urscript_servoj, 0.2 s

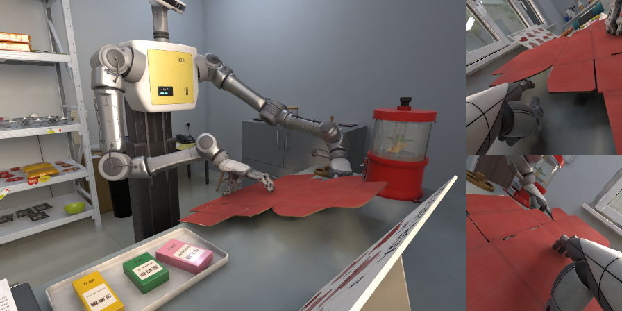R joints 12 12 -50 105 -15 -61 42, 552 7 794, 24 9 -97, 91 32 26, 104, tips 6 -39 114, 25 142 112, 6 143 111, -12 143 108. L joints 46 30 -34 54 91 -48 -58, 785 206 789, 15 -23 -96, -53 80 -28, 0, tips 29 -91 94, 29 -155 105, 5 -44 70, -11 -41 63. Torso joints 766. Base. Camera 1114 -642 1165, -68 69 -25, 71 70 0
servoj([0.2147, 0.2175, -0.8735, 1.8378, -0.2672, -1.0696, 0.7392]) # right
rq_move(0) # right
set_thumb([0.006, -0.039, 0.114]) # right
set_index([0.025, 0.142, 0.112]) # right
set_middle([0.006, 0.143, 0.111]) # right
set_ring([-0.012, 0.143, 0.108]) # right
servoj([0.8031, 0.5246, -0.5862, 0.9349, 1.5876, -0.8438, -1.0097]) # left
rq_move(255) # left
set_thumb([0.029, -0.091, 0.094]) # left
set_index([0.029, -0.155, 0.105]) # left
set_middle([0.005, -0.044, 0.070]) # left
set_ring([-0.011, -0.041, 0.063]) # left
set_torso([0.766])
set_base([0.000, 0.000, 0.0000])

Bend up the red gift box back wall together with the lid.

servoj([0.2967, 0.2104, -0.8722, 1.8402, -0.1037, -1.2529, 0.7030]) # right
set_thumb([0.006, -0.040, 0.114]) # right
set_index([0.025, 0.143, 0.112]) # right
set_middle([0.007, 0.143, 0.112]) # right
servoj([0.8023, 0.5269, -0.5860, 0.9391, 1.5872, -0.8435, -1.0071]) # left
set_thumb([0.028, -0.090, 0.094]) # left
set_index([0.028, -0.155, 0.106]) # left
set_middle([0.005, -0.043, 0.070]) # left
set_torso([0.765])
set_base([0.000, 0.000, -0.0002])
